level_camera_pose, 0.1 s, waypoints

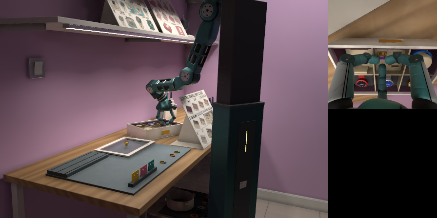R 10 424 1850, 1 100 -2, -98 0 -20, 11, tips 0 -16 137, 13 8 137, -9 5 134. Base. Camera 489, 0 17 98, 100 -2 0
R503606712501600498402500480011t500500500i500500500m500500500 B500500500

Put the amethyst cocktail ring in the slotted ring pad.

R503608712501600498402500480000t500504497i495499497
